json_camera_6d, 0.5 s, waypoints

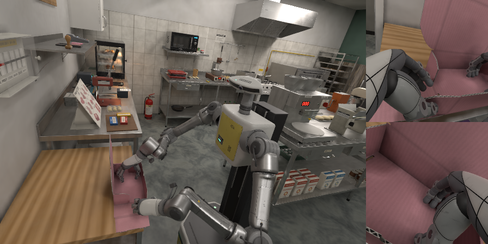R -304 320 1090, -13 91 40, -94 1 -35, 58, tips 12 13 133, 25 88 135, 6 87 135, -12 89 131. L -186 377 914, -33 25 91, 94 0 35, 31, tips 15 -27 135, 25 -74 135, 6 -74 136, -11 -74 131. Base. Camera 785, 13 -91 -40
{"right": {"position": [-0.304, 0.320, 1.090], "rotation": [0.323, 0.419, -0.849, -0.937, 0.015, -0.349], "gripper": 0.058, "thumb": [0.012, 0.013, 0.133], "index": [0.025, 0.088, 0.135], "middle": [0.006, 0.087, 0.135], "ring": [-0.012, 0.089, 0.131]}, "left": {"position": [-0.186, 0.377, 0.914], "rotation": [-0.085, -0.967, 0.239, 0.939, 0.003, 0.345], "gripper": 0.031, "thumb": [0.015, -0.027, 0.135], "index": [0.025, -0.074, 0.135], "middle": [0.006, -0.074, 0.136], "ring": [-0.011, -0.074, 0.131]}, "base": [0.000, 0.000, 0.000]}

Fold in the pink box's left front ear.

{"right": {"position": [-0.305, 0.331, 1.095], "rotation": [0.323, 0.419, -0.848, -0.938, 0.022, -0.346], "gripper": 0.058, "thumb": [0.012, 0.014, 0.134], "index": [0.025, 0.088, 0.135], "middle": [0.006, 0.088, 0.135], "ring": [-0.012, 0.089, 0.131]}, "left": {"position": [-0.244, 0.349, 0.952], "rotation": [-0.125, -0.946, 0.298, 0.955, -0.033, 0.295], "gripper": 0.031, "thumb": [0.015, -0.027, 0.134], "index": [0.025, -0.074, 0.135], "middle": [0.006, -0.075, 0.136], "ring": [-0.011, -0.074, 0.131]}, "base": [0.000, 0.000, 0.000]}
